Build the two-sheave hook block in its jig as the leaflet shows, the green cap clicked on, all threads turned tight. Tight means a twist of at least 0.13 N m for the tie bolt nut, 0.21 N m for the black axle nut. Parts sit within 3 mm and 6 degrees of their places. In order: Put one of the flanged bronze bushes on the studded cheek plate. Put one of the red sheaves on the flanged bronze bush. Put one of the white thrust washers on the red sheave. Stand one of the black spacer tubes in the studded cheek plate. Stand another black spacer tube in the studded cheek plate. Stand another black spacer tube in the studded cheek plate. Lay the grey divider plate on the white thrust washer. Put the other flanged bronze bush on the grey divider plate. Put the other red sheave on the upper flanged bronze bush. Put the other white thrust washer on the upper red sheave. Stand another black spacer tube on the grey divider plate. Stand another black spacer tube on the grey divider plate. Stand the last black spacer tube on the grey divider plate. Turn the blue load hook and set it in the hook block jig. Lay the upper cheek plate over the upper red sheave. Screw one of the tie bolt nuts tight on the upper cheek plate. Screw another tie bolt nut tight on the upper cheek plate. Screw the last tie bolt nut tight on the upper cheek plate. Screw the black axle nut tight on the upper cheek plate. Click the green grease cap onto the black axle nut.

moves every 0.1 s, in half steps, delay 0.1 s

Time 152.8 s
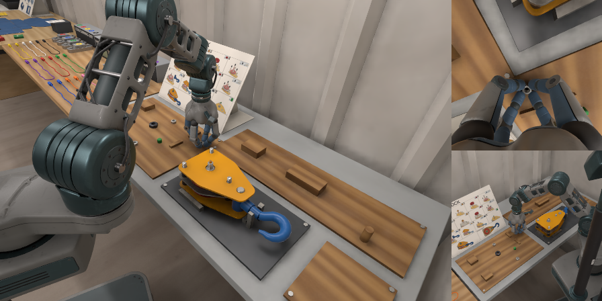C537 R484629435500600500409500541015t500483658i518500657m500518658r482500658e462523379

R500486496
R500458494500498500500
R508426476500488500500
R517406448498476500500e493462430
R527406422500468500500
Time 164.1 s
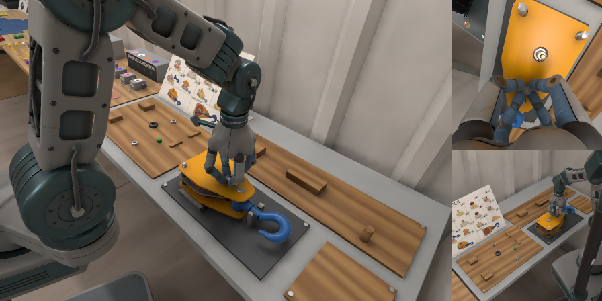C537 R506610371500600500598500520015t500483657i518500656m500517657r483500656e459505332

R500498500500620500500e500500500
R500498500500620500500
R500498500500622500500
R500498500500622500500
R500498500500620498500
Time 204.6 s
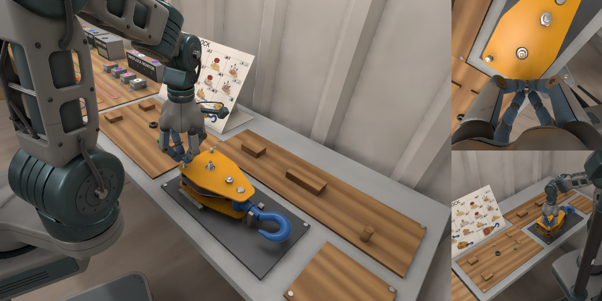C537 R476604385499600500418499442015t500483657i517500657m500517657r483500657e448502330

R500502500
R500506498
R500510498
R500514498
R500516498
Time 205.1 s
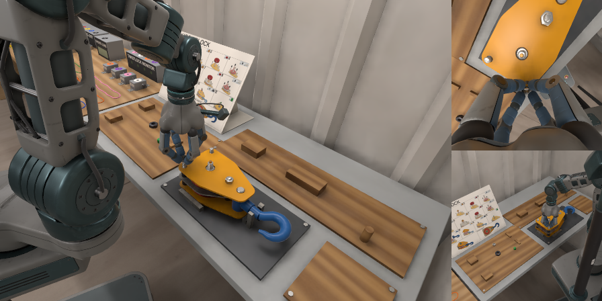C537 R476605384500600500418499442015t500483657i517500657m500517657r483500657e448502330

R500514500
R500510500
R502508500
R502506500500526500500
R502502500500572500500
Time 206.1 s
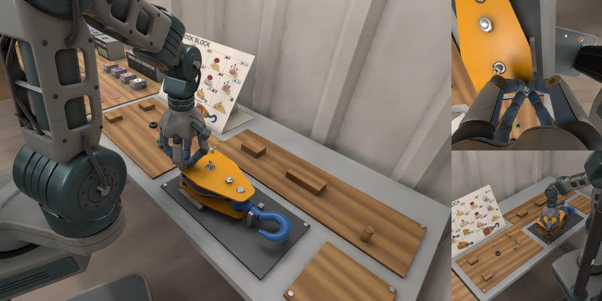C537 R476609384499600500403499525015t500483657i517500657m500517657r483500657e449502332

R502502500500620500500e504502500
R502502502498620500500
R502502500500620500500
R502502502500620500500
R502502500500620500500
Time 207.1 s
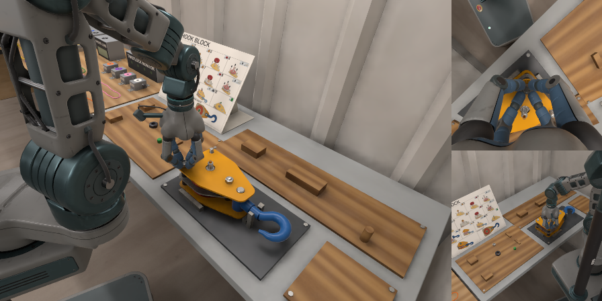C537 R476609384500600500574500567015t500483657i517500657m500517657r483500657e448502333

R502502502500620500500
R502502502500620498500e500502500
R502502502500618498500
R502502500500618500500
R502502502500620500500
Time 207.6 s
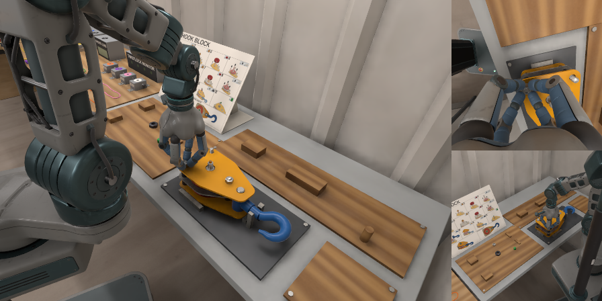C537 R476609384500600499594499467015t500483657i517500657m500517657r483500657e447502334

R502502502500620498500
R502502500500620498500e502500502
R502502500500618500500
R502502500502618500500
R502502500500594500500
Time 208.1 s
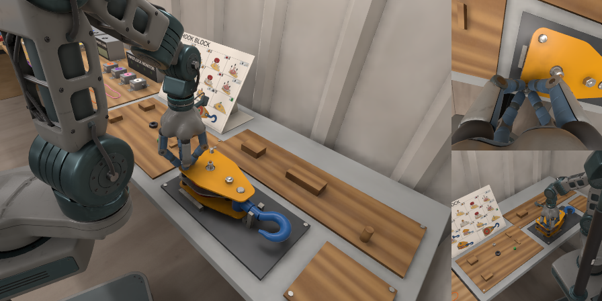C537 R476609384500600499515499401015t500483657i517500657m500517657r483500657e447502335

R502502500500548500500
hold
R502502502500502498500
hold
hold
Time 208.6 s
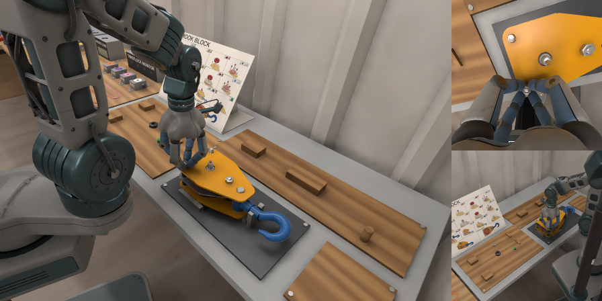C537 R476609384500600500473500404015t500483657i517500657m500517657r483500657e446501335

R502504500t500503498i494500497m500494497r506500497
R502504500500496500500t500499500i499500500m500499500r499500500
R502504500500492500500t500498500i502500500m500502500r498500500
R502504502500480500500t500496500i504500500m500504500r496500500
R500504500500442500500t500496500i505500500m500504500r496500500
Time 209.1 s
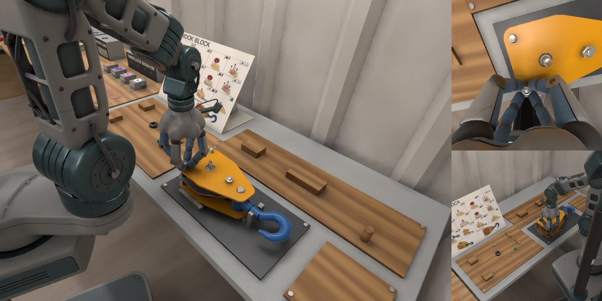C537 R476610384500600500477500403018t500481657i518500657m500519658r480500657e446501335

R500500500500404500500
R500500500500386500500m500503500r499500500
R500500500500382500500t500499500i502500500r499500500
R500500500500380500500t500499501
R500500500500382500500t500499501
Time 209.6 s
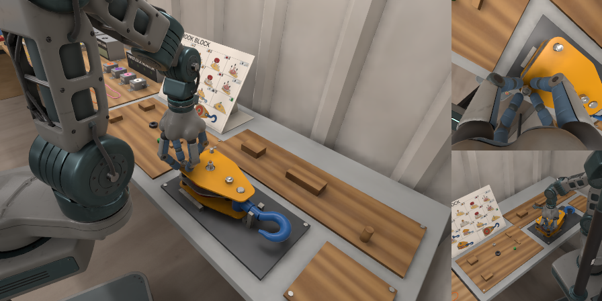C537 R476610384500600500562499422027t500477657i523500657m500523658r477500657e447502335

R500500500500382500500
R500500500500382502500t500499500
R500500500500380500500
R500500500500380500500
R500500500500382500500
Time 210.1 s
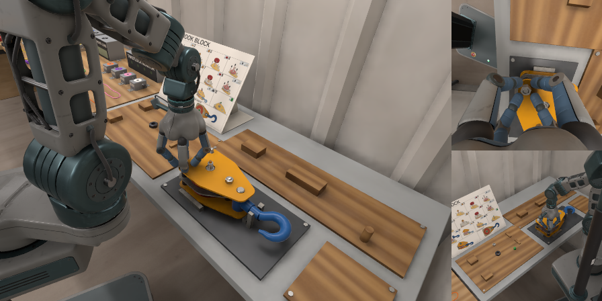C537 R476610384500600500598499519029t500476658i524500657m500524658r476500657e448502334

R500500500500382500500
R500500500500382500500
R500500500500382500500
R500500500500382500500
R500500498500380500500
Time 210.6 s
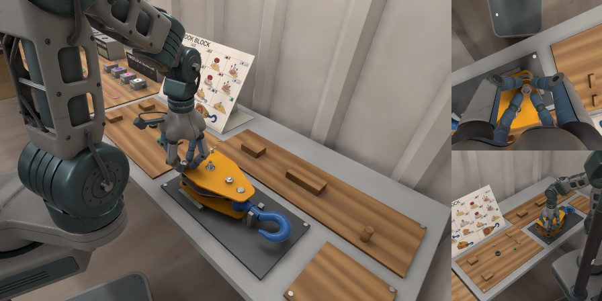C537 R476610385500600501530500596029t500476658i524500657m500524658r476500657e449502333

R500500500500380500500
R500500500500382500500
R500500500500382500500
R498500500500380500500
R498500500500380500500
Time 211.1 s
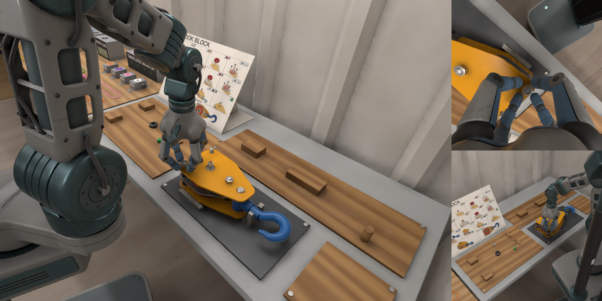C537 R476610384499600500429499571029t500476658i524500657m500524658r476500657e449502333

R500500500500382500500
R502498500500382500500
R500500500500382500500
R500500500502382500500
R500500500502390500500
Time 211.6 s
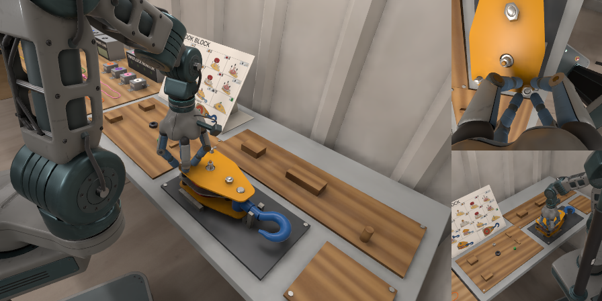C537 R476610384499600499405499470029t500476658i524500657m500524658r476500657e449503333

R500500500500428500500
hold
hold
hold
Rt500505500i495500500m500495500r505500500
hold
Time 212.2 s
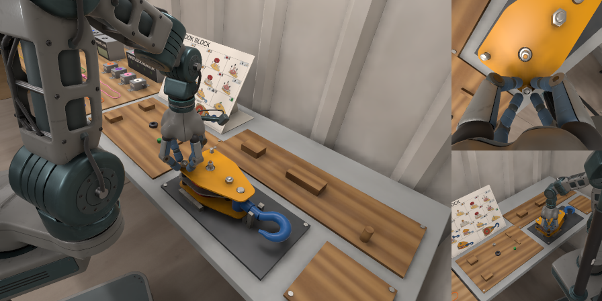C537 R476610384499600499425499434029t500476658i524500657m500524658r476500657e449503333

Rt500505500m500495500r505500500
Rt500501500i499500500m500499500r501500500
Rt500503499i495500498m500495498r505500498
Rt500506497i491500496m500490495r509500495
Rt500507496i489500494m500488494r512500494
Rt500503498i494500497m500492496r507500497
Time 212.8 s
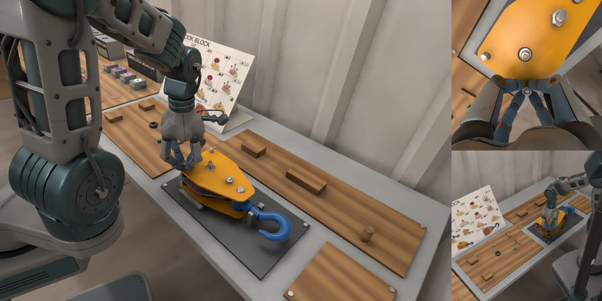C537 R476610384499600499425499434016t500483657i518500657m500518657r482500657e449503333

R502500500500508498500i494500497
R502498500500548498500m500493497
R502498500502592500500t500503499m500492496r508500496
R502500500502616500500t500504498i492500496r509500495
R502500500500622500500t500505498i491500496m500490495r510500495e502504496
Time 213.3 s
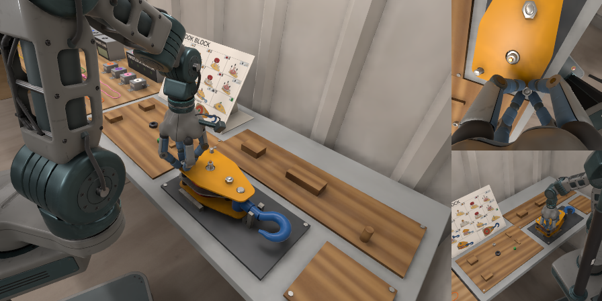C537 R476610384499600500404499472016t500483656i517500656m500518657r482500657e449502333

R502500500500622500500m500489495r511500495
R502498500500620500500i490500495r510500495
R502498500500620500500
R502498500500622500500
R502498500500622500500
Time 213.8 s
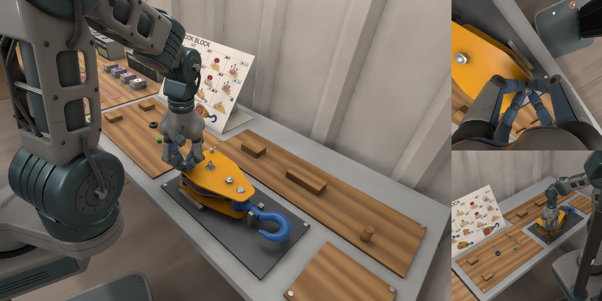C537 R476610384500600500431500573015t500483656i517500656m500518657r482500656e449503332

R502500500500622500500
R502500500500620500500
R502498500500620500500
R502498500500622500500
R502498500500622500500
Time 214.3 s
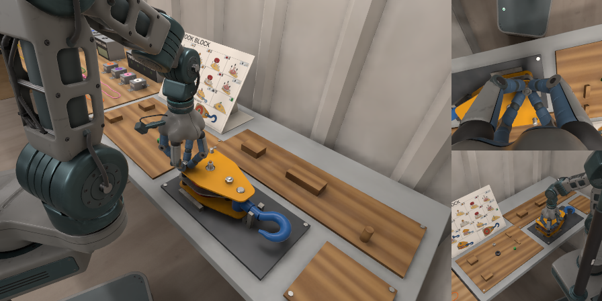C537 R476610384500600500533500594015t500483656i518500656m500518657r483500656e449502333

R502498500500622500500
R502498500500622500500e502500498
R502498500500622500500
R502498500500620500500
R502500500500620500500
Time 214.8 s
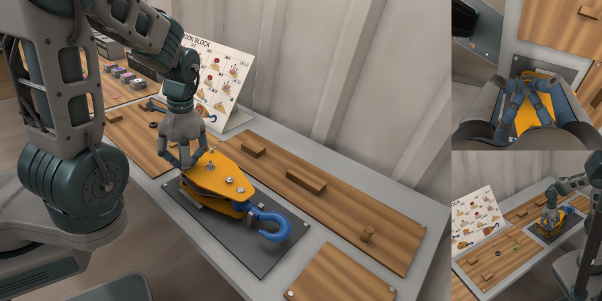C537 R476610384500600500599500513015t500483656i517500656m500517657r483500656e448502333

R500498500500622498500
R500498500500622498500
R502498500500620500500
R502498500500620500500
R502498500500620500500
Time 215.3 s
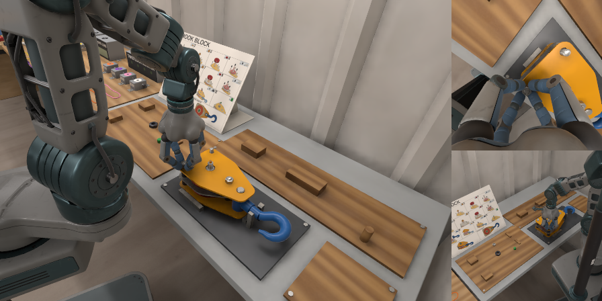C537 R476610384500600499556500417015t500483656i517500656m500517657r482500656e448502334

R502498500500620500500e500500500
R502498500500614500500
R500498500500572498500
R500498500500528498500
Rt500504498i492500496m500491495r508500496
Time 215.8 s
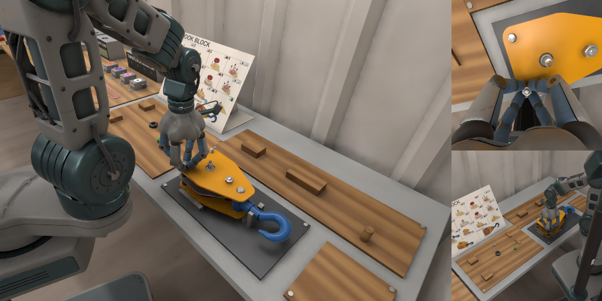C537 R476610384500600499473499404015t500483656i517500656m500518657r482500656e447502335

Rt500502498i494500497m500493496r506500497
Rt500502499i495500498m500495498r505500498
R500498500500498500500t500501500i498500499m500498499r502500499
R500496500500496500500t500499500i501500500m500501500r499500500
R502496500500492500500t500497500i503500500m500503500r497500500
R502496500500480500500t500496500i504500500m500504500r496500500
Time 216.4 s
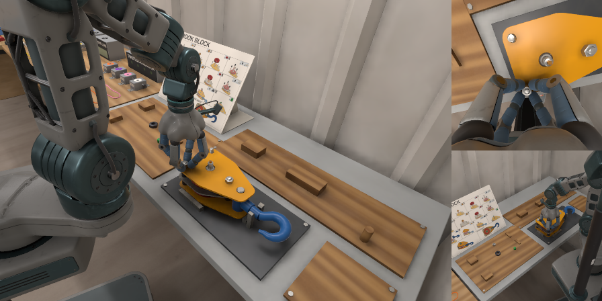C537 R476610384500600500474500403019t500482657i519500657m500519657r481500657e447502335

R500498498500442500500
R500500498500402500500t500497500m500503500
R500500500500384500500t500498500i502500500r498500500
R500500500498380500500t500498500i502500500m500502500
R498500500498380500500t500498501i502500501
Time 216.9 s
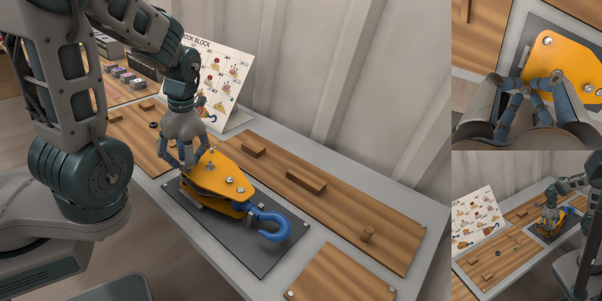C537 R476610384500600500545500411027t500477657i523500657m500524657r477500657e447502334

R498500500500380500500i502500501
R500500500500380500500r499500501
R500500500500380500500
R500500500500380502500
R500500500500380502500
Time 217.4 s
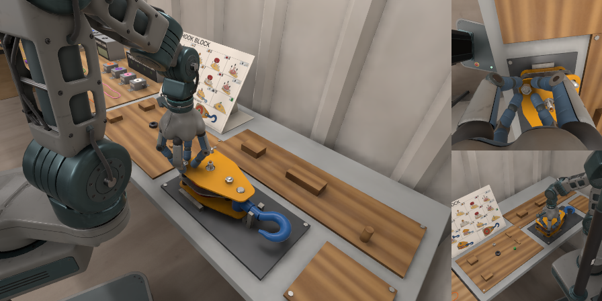C537 R476610384501600500600499499030t500475657i524500657m500525657r475500658e448502333

R500500500500380500500
R500500500500380500500
R500500500500380500500
R502500500500380500500
R500500500500380500500
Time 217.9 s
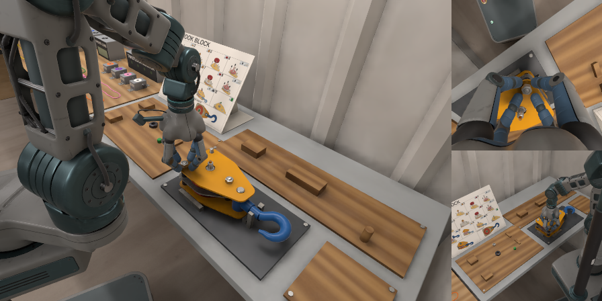C537 R476610384500600501547500589030t500475657i524500658m500525657r475500658e448502333

R500500500500380500500
R500500500500380500500
R500498500500380500500
R500498500500380500500
R500500500500380500500
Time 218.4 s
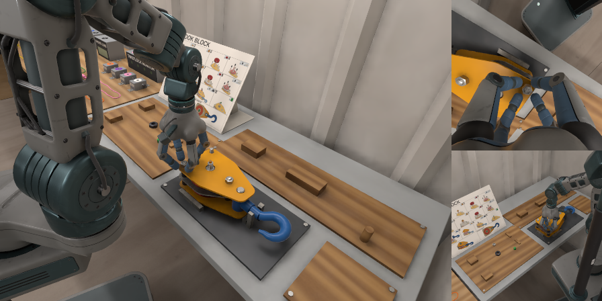C537 R476610384499600500442499582030t500475657i524500658m500525657r475500658e449502333

R500500500500380500500
R500500500500380498500
R500500500502380498500
R500500500500380500500
R500502500500380500500
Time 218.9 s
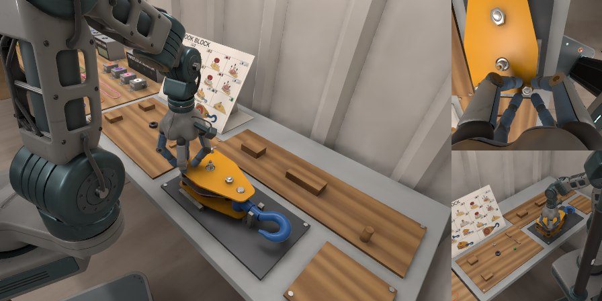C537 R476610384500600500401500486030t500475657i524500658m500525657r475500658e449503332

R500504500500388500500
R500502500500428500500
R500500500500472500500
hold
hold
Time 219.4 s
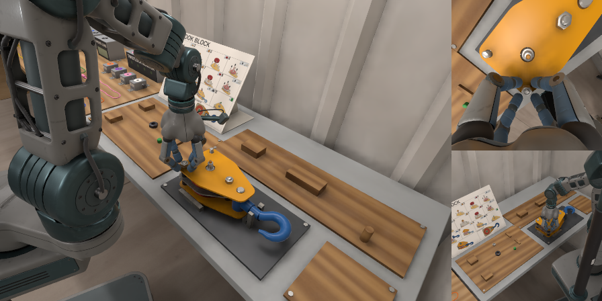C537 R476610384500600499430499428030t500475657i524500658m500525657r475500658e449503333

Rt500505500i495500500m500496500r506500500
hold
Rt500505500i495500500m500496500r506500500
Rt500505500i495500500m500495500r505500499
hold
Rt500502499i496500498m500497499r505500498
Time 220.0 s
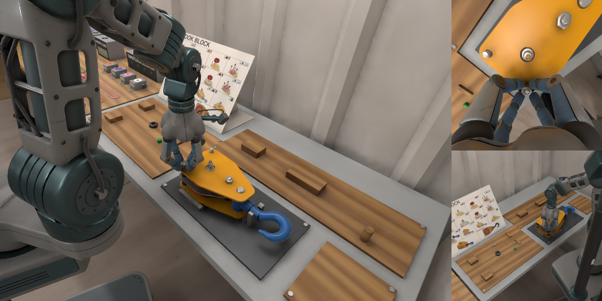C537 R476610384500600499430499429020t500481658i519500658m500520657r481500658e449503333

Rt500504497i492500495m500493496r509500495
Ri493500496m500494496r509500496
R500500500500508500500i494500497
R500498500500550500500
R500498498500594500500r508500496
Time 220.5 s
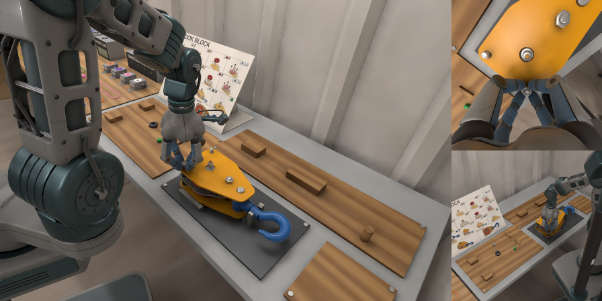C537 R476610384499600499425499433017t500483657i517500657m500518656r482500657e449503333

R500498498500616500500i493500497m500494497r509500496
R500498500500622500500t500505498i492500496m500492496r510500495
R500498500500622500500i491500496m500491496r511500495e502502496
R500498500500622500500t500506497i490500495r511500494
R500498500500622500500
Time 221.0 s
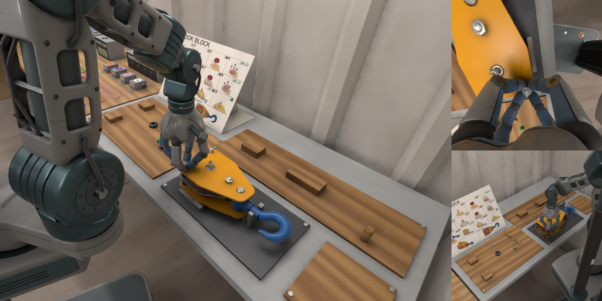C537 R476610384500600500405499532016t500483657i517500657m500518656r483500657e449503332

R500498500500622500500m500490495
R500498500500622500500
R500498500500622500500r511500495
R502498500500622502500
R502498500500622500500
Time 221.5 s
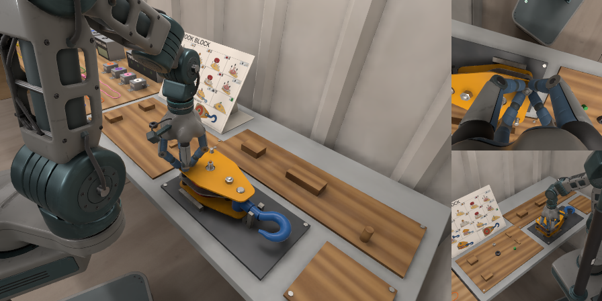C537 R476611384500600500487500599016t500483656i517500657m500518656r483500657e449502332

R500498500500622500500
R500498500500622500500
R502498500500622500500
R502498500500622500500
R502498500502622500500e500502496
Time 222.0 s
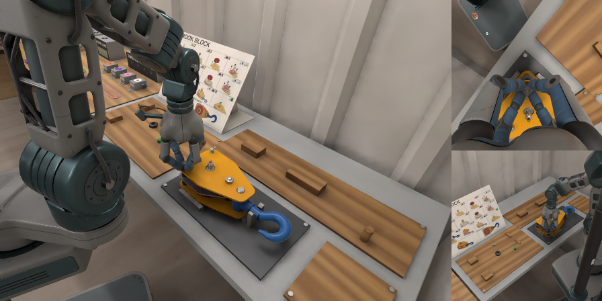C537 R476610384501600500583500556016t500483656i518500657m500518656r483500657e448502333

R502498500502622500500
R500498500500622500500
R500498500500622500500
R500498500500622500500
R500498500500622500500
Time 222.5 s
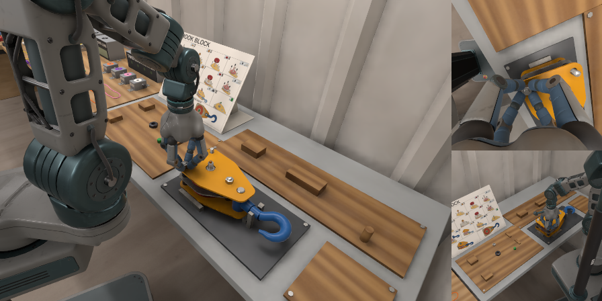C537 R476611384501600499587499450016t500483656i517500657m500518656r483500657e448502334

R500498500500622500500
R500496498500622498500
R500496498500622498500e500500498
R500496500500614500500
R500496500500572500500
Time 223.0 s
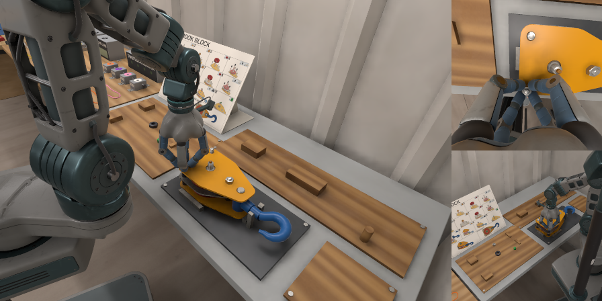C537 R476611384500600499494499400016t500483656i517500657m500518656r483500657e447502335

R500496500500528500500
Rt500504498i492500496m500493496r510500495
Rt500503499i494500497m500495498r508500496
hold
Rt500503499
hold
R500494500
hold
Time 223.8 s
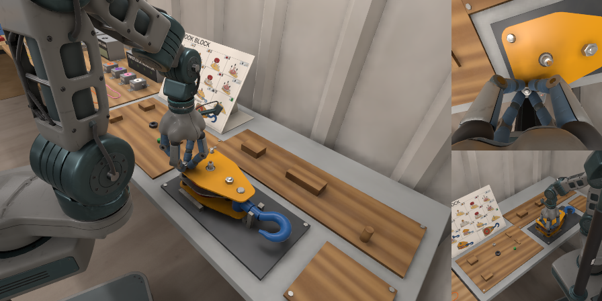C537 R476610384500600499473499404017t500483657i518500657m500519657r483500657e447502335

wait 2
R500494500t500502499i497500498m500497498r504500498
R500494500500498500500t500499500i500500501m500499500r499500500
R500494500500492500500t500498500i502500500m500502500r498500500
R500496500500480500500t500496500i504500500m500504500r496500500
R500498498500442500500t500495500i504500499m500505500r496500500
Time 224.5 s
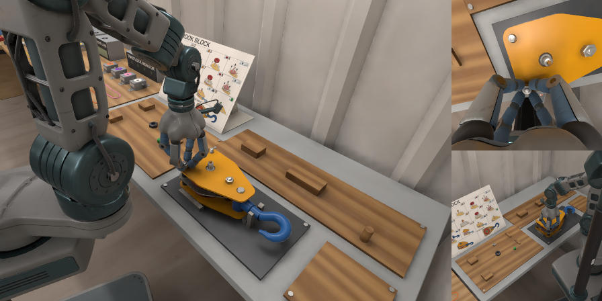C537 R476609384500600499475499403019t500481657i519500657m500519657r481500658e447501335

R500500498500406500500i504500500m500503500r495500500
R500500498500388500500t500497500m500502500
R500500500500382500500t500498501i502500501
R500500500500382500500m500501501
R500500500500382500500
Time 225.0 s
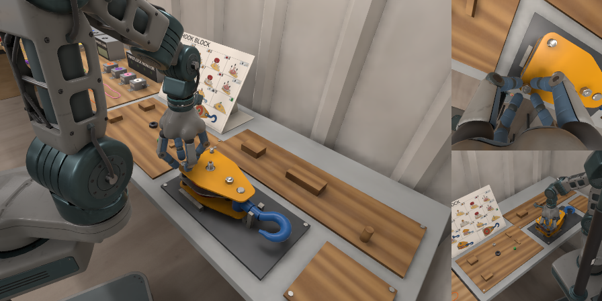C537 R476609384500600500553499415029t500476657i523500657m500524657r476500657e447502333

R500500500500382500500i501500500
R500500500500382500500
R498500500500382500500
R500500500500382500500
R500500500500384500500
